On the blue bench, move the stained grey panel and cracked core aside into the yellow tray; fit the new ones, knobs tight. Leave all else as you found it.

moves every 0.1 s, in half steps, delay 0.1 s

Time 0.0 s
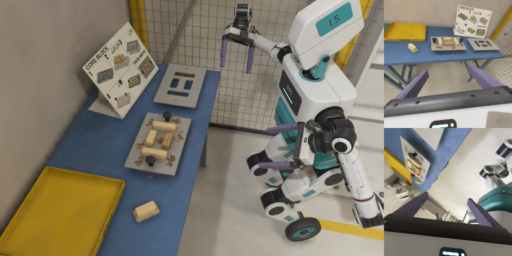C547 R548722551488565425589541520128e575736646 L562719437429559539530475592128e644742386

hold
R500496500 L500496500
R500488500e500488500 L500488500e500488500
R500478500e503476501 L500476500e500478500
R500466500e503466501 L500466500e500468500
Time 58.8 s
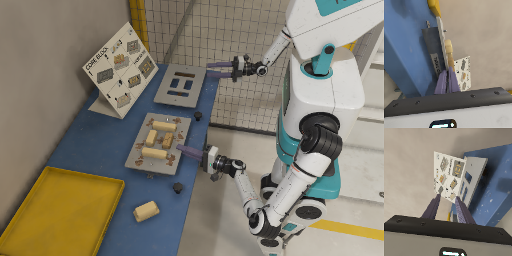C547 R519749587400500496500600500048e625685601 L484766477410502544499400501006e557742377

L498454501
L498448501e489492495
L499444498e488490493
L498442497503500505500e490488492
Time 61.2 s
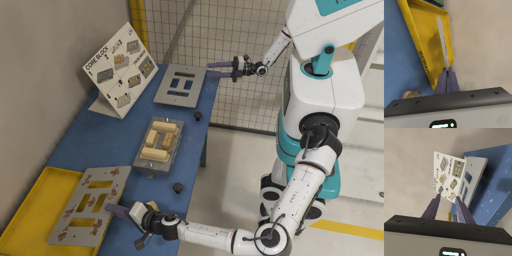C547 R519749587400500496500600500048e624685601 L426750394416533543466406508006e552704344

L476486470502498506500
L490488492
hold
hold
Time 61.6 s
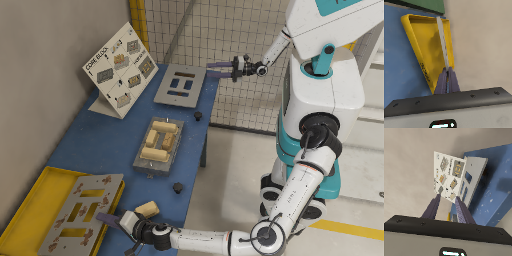C547 R519749587400501496500600500048e624685601 L421750387416535542466406508006e550706347

L501490504504500507500
L499490503505500508500
L501490504
hold
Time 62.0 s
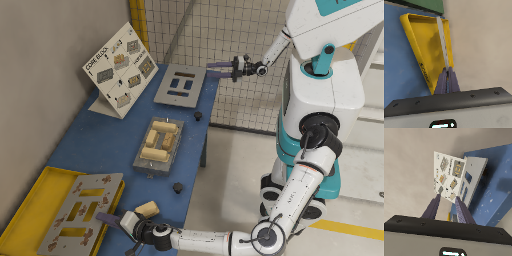C547 R519749587400500496500600500048e624685601 L421750387416533542467406507006e550707347

L499488503503500508500 B502500500
L499488503 B512500500
B527500500
B542500500
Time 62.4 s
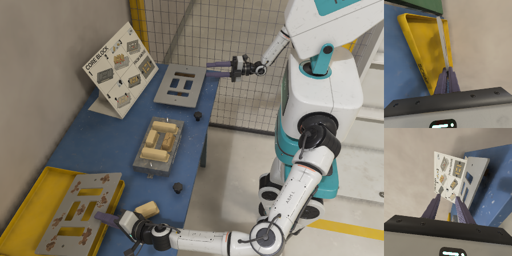C547 R517748587400500496500600500048e623685602 L420749388415532542468406507006e549708348

B550500500
B551500499
B544500499
B531500500
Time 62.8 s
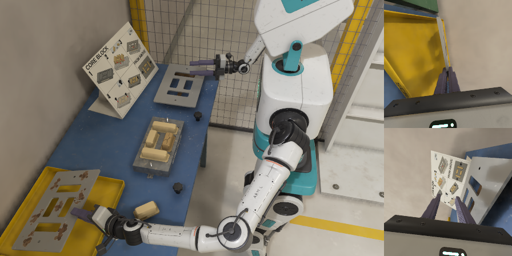C547 R497749592400501496501600500048e603685605 L399750392415533542467406507006e528708352

B514500500
hold
hold
hold
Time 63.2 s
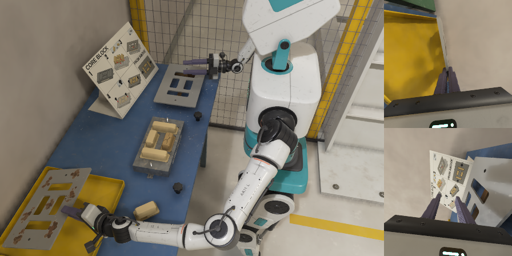C547 R489749593400500496500600500048e594685607 L391750394415532542467406507006e520708353

L498492504504500507500
hold
hold
hold
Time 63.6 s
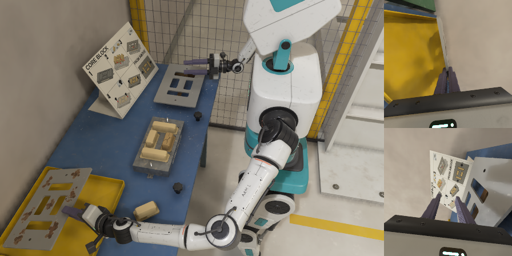C547 R489749593400500496500600500048e595685607 L392750393415532543468406506006e521709353

hold
hold
L504514499
L506532501502500506500
L505540504
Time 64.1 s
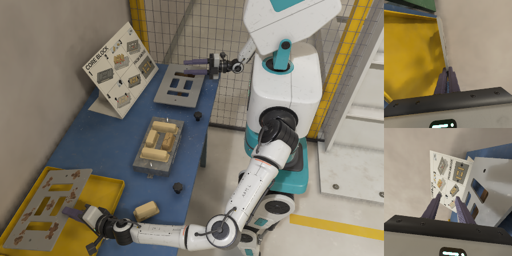C547 R489749593400500496500600500048e595685607 L392753393415531543468405507006e521710354

L499524503
L501518504
L501512504
hold
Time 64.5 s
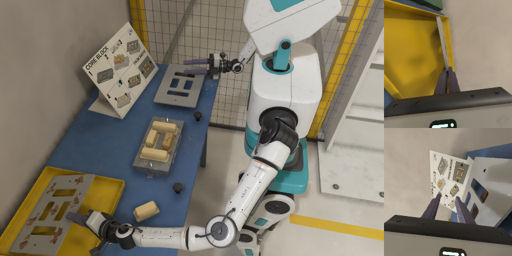C547 R489749593400500496500600500048e595685607 L392760393415531543468405507006e521716358

L501496502
L501494502
hold
L501496502499500498532
hold
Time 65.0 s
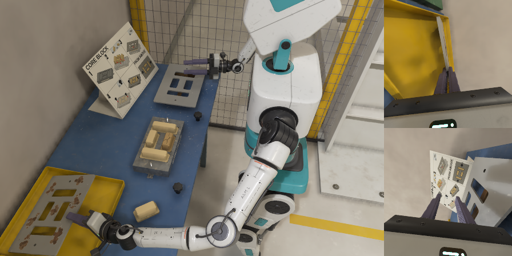C547 R489749593400500496500600500048e595685607 L392761394415531543469405506006e521718359

hold
hold
hold
hold
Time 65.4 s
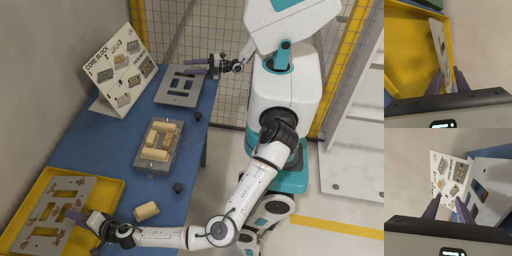C547 R489749593400500496500600500048e595685607 L392761394415532542468406507038e521717358

L500498500500500500500
L498500501498500494500
L498502501497500488500
L501508502496500483500
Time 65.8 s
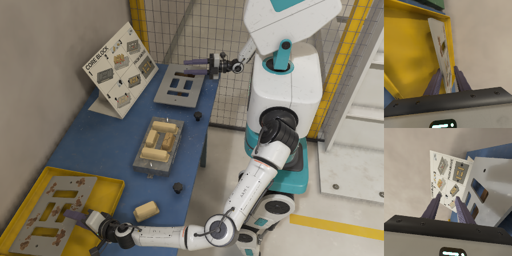C547 R489749593400500496500600500048e595685607 L392761394416535542465407507038e520716358

L504516499495500477500
L503518498495500474500
L504516495495500474500
L505518497494500476500
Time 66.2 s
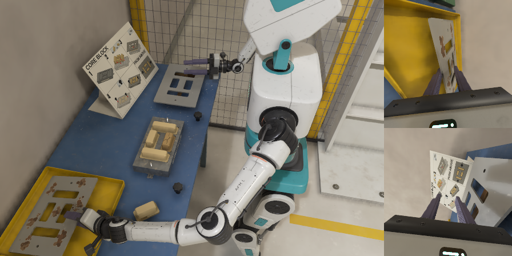C547 R489749593400500496500600500048e595685607 L392764394422548541452413510038e514705357

L503518498494500476500
L503520498494500473500
L505516497494500476500
L512508497496500486500
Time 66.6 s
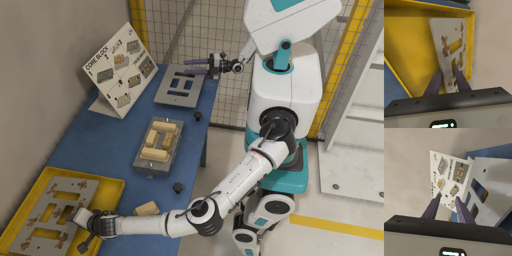C547 R489749593400500496500600500048e595685607 L393770393435566538434426514038e508699360

L521500496
L527496494
L529492493
L530480495
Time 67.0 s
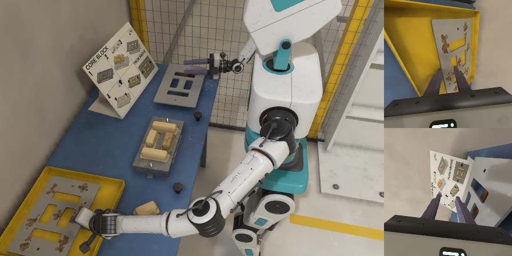C547 R489749593400500496500600500048e595685607 L398770392437568537431429514038e509696358

L527458494
L526440495
L522436497
L516448499
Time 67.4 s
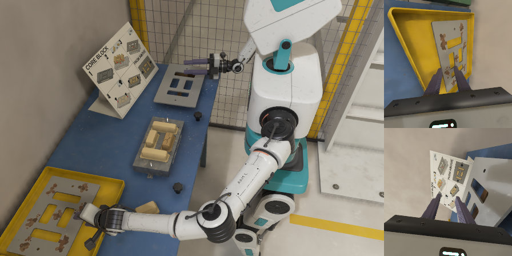C547 R489749593400500496500600500048e595685607 L404759391437568537431429515038e514689351

L511464498
L506482498
hold
hold
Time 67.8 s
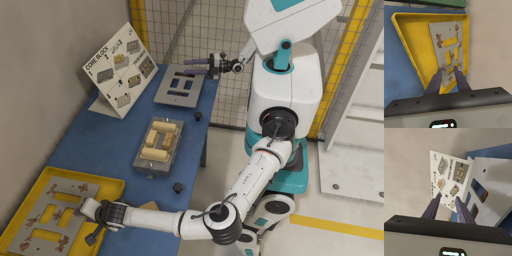C547 R489749593400500496500600500048e595685607 L406753391438569537431429515038e518685348

hold
L517498522494508502540
L535498546485516503540
L554498567476522504540
L568498585473528506540
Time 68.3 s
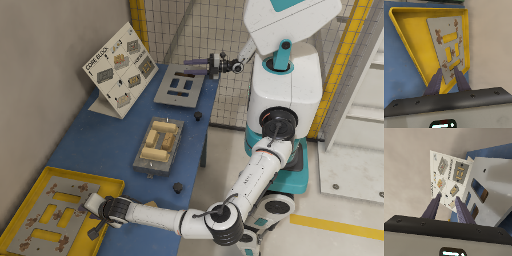C547 R489749593400500496500600500048e595685607 L410753395439570537433429523039e519684347

L576496594468532506529
L580496596468534506500
L578496597468534506500e482490512
L578496597467534505500e470488520
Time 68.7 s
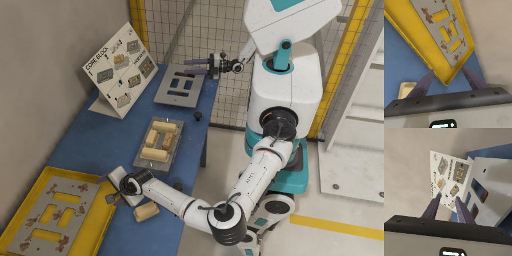C547 R489749593400500496500600500048e595685607 L426752415444575534445435553090e520682347

L578494597466534506500e461490528
L580496596467534508500e451492539
L578496597468534506500e440492551
L577498595467534505500e432488568
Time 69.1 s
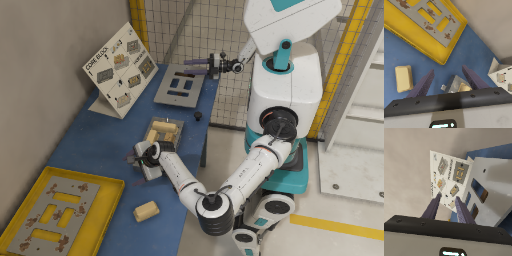C547 R489749593400500496500600500048e595685607 L441751434447580528462448577090e512679353

L577498595467534505500e428486583
L577500595468534506500e427484600
L578500597468534506500e430484620
L577502595468532506500e439484636
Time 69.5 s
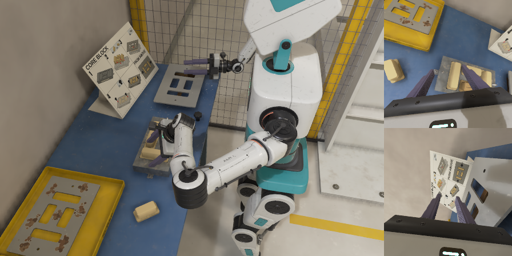C547 R489748593400500496500600500048e595684607 L460750458450584520491471595090e496676371

L573504589470530505500e454486638
L564504580474528505500e471488627
L548504559481520503500e486492598
L532504538487514502500
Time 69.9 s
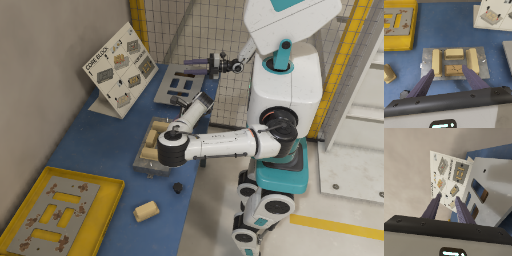C547 R489749593400500496500600500048e595685607 L476751478449585512514494599090e485673401

L516502521
hold
hold
hold
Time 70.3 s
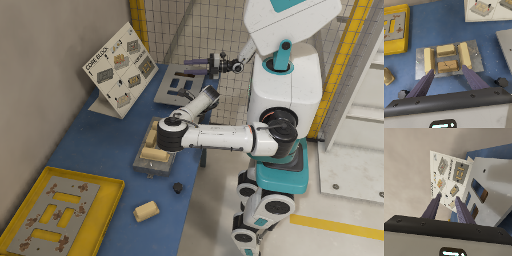C547 R489749593400500496500600500048e595685607 L481751483449586510520500598090e485673410

L487520502
L474542505
L470550505
L472546504
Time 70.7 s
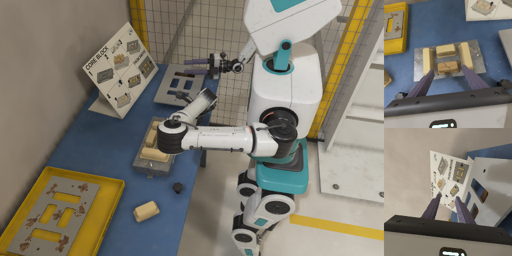C547 R489749593400500496500600500048e595685607 L478756483449586510520500598090e485676410

L476538504
L483528504
L492514503
L498504501
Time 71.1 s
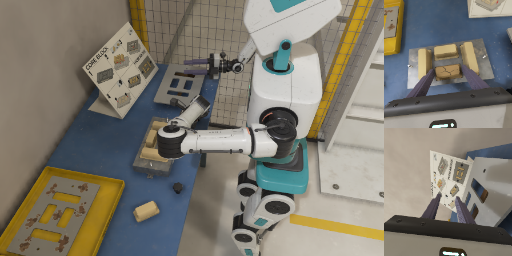C547 R489749593400500496500600500048e595685607 L472764484450586510520500598090e485681410

hold
hold
L499500498500500500460
L499500498500500500460
L500500500500500500460
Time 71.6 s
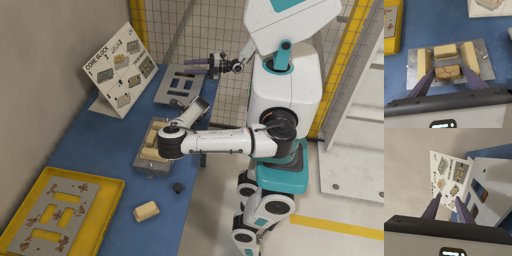C547 R489749593400500496500600500048e595685607 L472765484449586510520500598090e485681410

hold
hold
L500500500500500500460
L500500500500500500490
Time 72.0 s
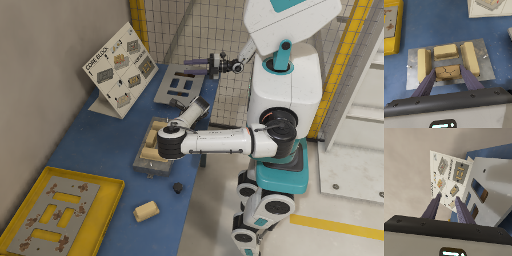C547 R489749593400500496500600500048e595685607 L472765484449586510520500598075e485681410

L500500500500500500490
L500500500500500500490
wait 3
L500496500
L500486500e501486504
L500470500
L501458502
L499450498
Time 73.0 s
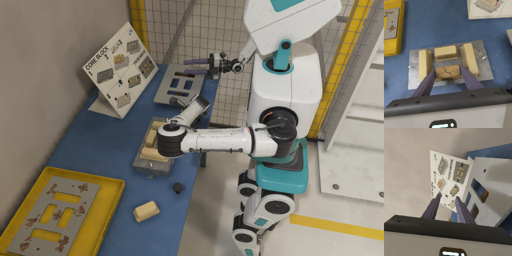C547 R489749593400500496500600500048e595685607 L472763484449586510520500598075e485679410

L498444497
L482452480
L456472448e509476437
L438488424e516484411
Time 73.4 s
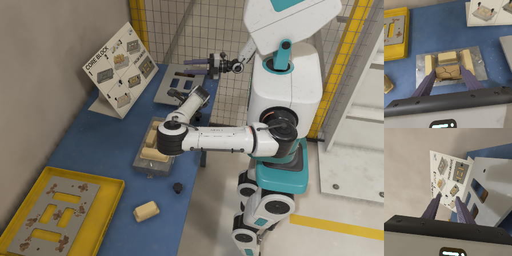C547 R489749593400500496500600500048e595685607 L471751482449586510520500598075e485673406

L432496415e522492402
L432502415e526498409
L431504416e529500421
L431510416e531506427
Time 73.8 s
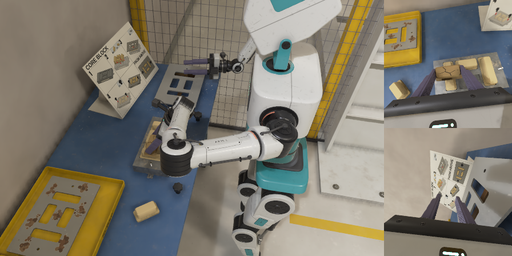C547 R489748593400500496500600500048e595684607 L456750465450586511520500598075e490670385

L431512416e533506433
L431514416e530508447
L432514418e529510452
L432516418e526512459
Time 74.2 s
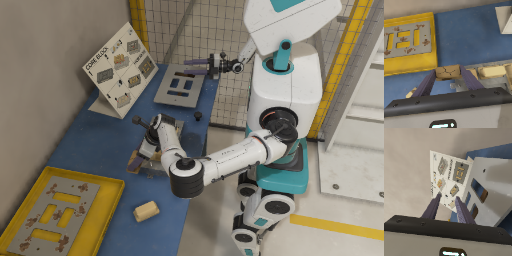C547 R489749593400500496500600500048e595685607 L441752446450586511520500598075e497672371

L431518416e521512470
L432520418e518506476
L433520417
L438520424
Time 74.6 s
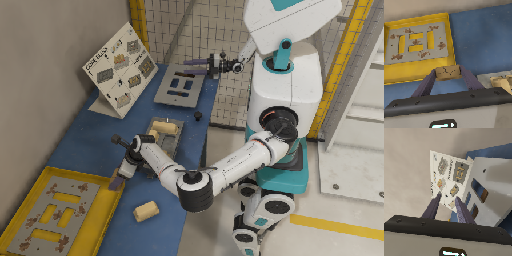C547 R489749593400500496500600500048e595685607 L426757428450586511520500598075e501674364

L447532434
L463542458
L483552482
L498546497
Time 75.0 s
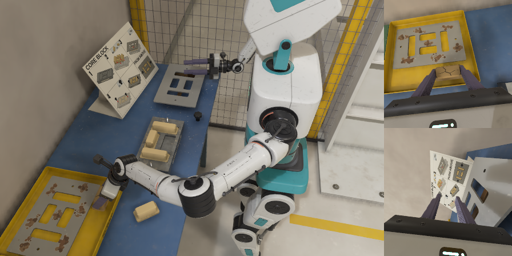C547 R489749593400500496500600500048e595685607 L415763414450586511520500598075e502678363

L503532501
L501516502
hold
hold
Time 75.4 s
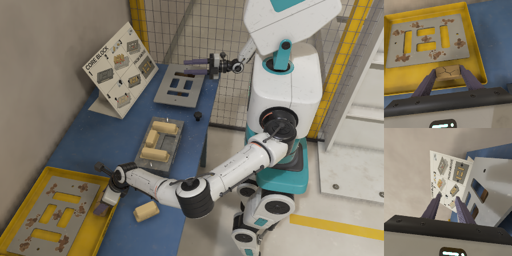C547 R489749593400500496500600500048e595685607 L414772413449586511520500598075e501682364

L500500500500500500513
hold
hold
hold
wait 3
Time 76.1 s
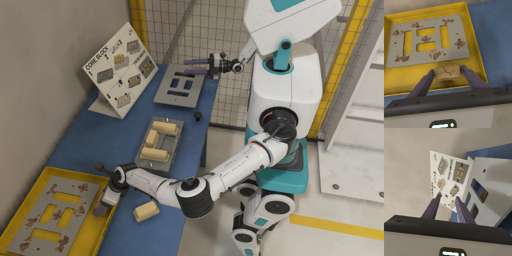C547 R489749593400500496500600500048e595685607 L414772413449586510520500598088e501682364

hold
L503498501
L511482498e504484492
L521464496
L530452495
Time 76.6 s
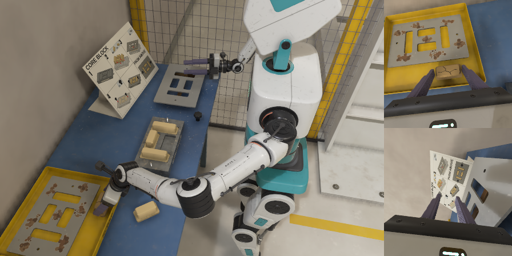C547 R489749593400500496500600500048e595685607 L415769413449586510520500598088e502680363

L533452492502502499500
L542464491508518497500
L556480490514536496500
L567490485518548498500
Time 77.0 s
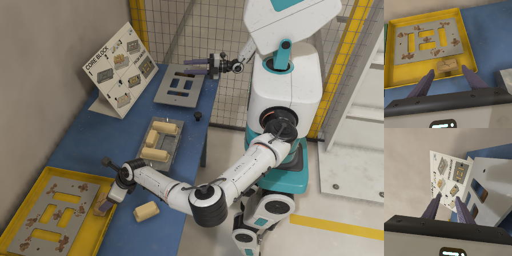C547 R489749593400500496500600500048e595685607 L422760412451586515526498597088e509676355

L572494482517552501500
L580496476509556503500
L592496473503562508500
L596498471496558508500
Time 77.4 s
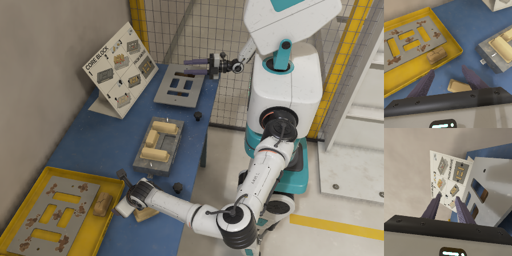C547 R489749593400500496500600500048e595685607 L441758407463582543565489576088e526679343

L590500470487550506500
L570502475484538505500
L548502483487526502500
L527502490493514500500
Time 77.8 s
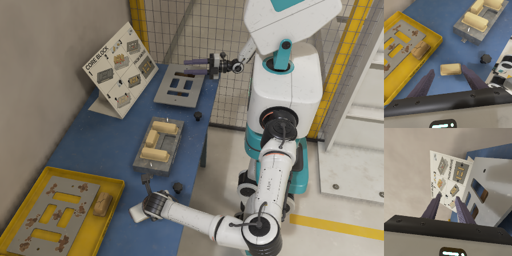C547 R489749593400500496500600500048e595685607 L457758401473584547585498552088e540680337

L508502497497506499500
L502502499
hold
L500500500500500500512
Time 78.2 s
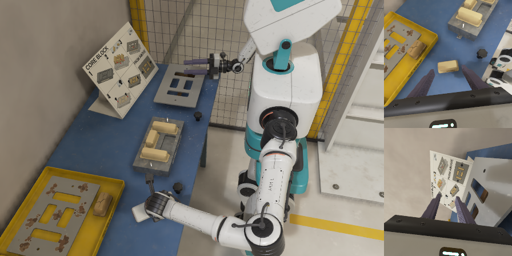C547 R489749593400500496500600500048e595685607 L460758400476586546589500546088e541680337

L496516508
L489536519
L486548526
L486550526
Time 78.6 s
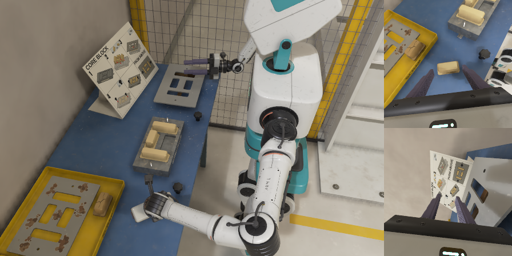C547 R489749593400500496500600500048e595685607 L459762402476586546589500546092e538680338

L488542522
L490532518e469500511
L495520511
L496506505
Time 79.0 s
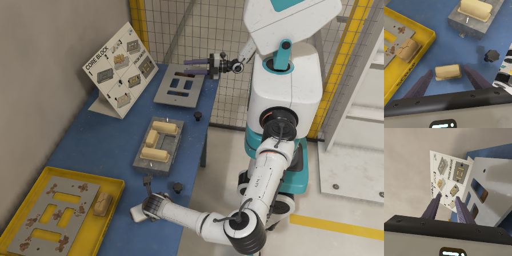C547 R489749593400500496500600500048e595685607 L456772407476586546589500546100e530681341

L500502500
hold
L500500500500500500460
L500500500500500500460
L500500500500500500460
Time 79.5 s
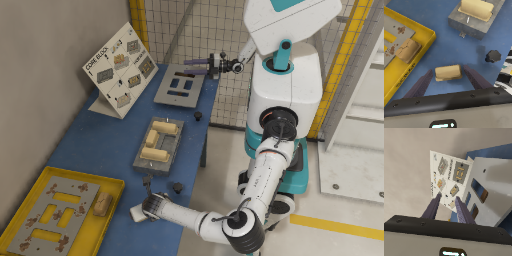C547 R489749593400500496500600500048e595685607 L456772408476586546589500546100e529681341

L500500500500500500460
L500500500500500500490
L500500500500500500490
L500500500500500500490
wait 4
L500488500
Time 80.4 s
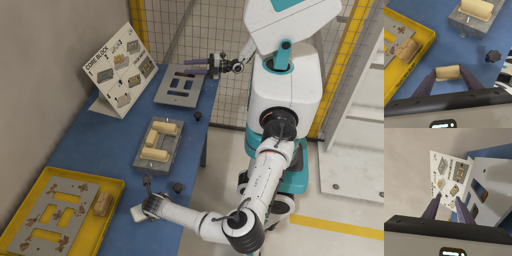C547 R489749593400500496500600500048e595685607 L456772408476586546589500546075e529681341

L500470500
L500452500
L500440500
L500446500
